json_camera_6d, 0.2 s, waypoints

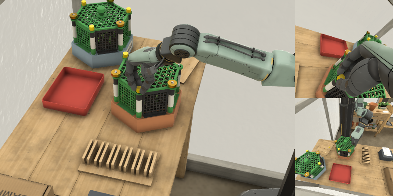R -23 -35 1320, -9 73 67, -68 -54 50, 6, tips 21 41 148, 31 68 149, 8 66 148, -13 52 68. Camera 1038, 3 -75 -67
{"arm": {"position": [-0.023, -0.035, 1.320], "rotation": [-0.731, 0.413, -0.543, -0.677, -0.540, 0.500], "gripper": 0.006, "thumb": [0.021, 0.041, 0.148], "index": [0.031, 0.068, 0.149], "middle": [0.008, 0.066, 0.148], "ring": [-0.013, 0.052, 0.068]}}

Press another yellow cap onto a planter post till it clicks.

{"arm": {"position": [-0.023, -0.023, 1.330], "rotation": [-0.732, 0.417, -0.538, -0.677, -0.531, 0.509], "gripper": 0.000, "thumb": [0.021, 0.066, 0.139], "index": [0.028, 0.057, 0.145], "middle": [0.007, 0.055, 0.143], "ring": [-0.013, 0.052, 0.067]}}
